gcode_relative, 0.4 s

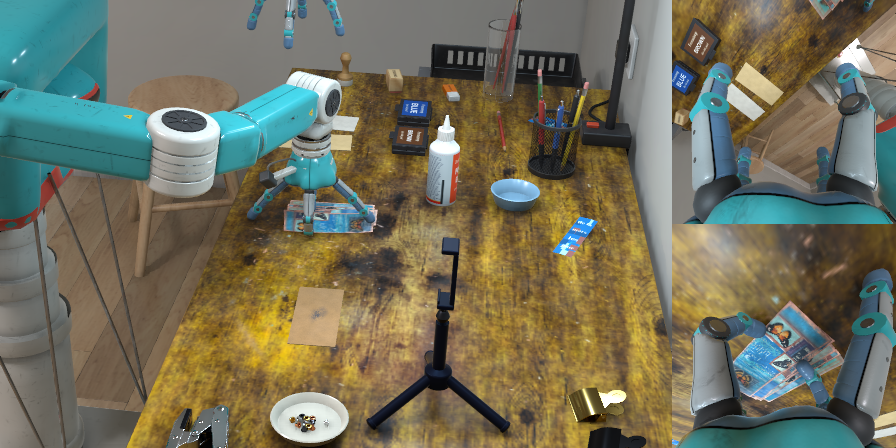R 504 -1 5, 0 3 -100, -9 100 3, 49, tips 0 -33 114, 91 0 112, 0 29 111, -94 0 110. L 445 215 246, 0 0 -100, 0 -100 0, 126, tips 0 73 123, 73 0 123, 0 -73 123, -73 0 123. Camera 718 -1525 873, -10 86 -49, 99 13 2

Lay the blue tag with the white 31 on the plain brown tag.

T1 G91 G1 X-0.3 Y0.3 Z5.5 A0.0 B0.0 C0.0 S33.8
T1 M100 (thumb) 0.0 1.6 -2.0
T1 M100 (middle) 0.0 -2.6 -1.5
T1 M100 (ring) 2.4 0.0 1.1
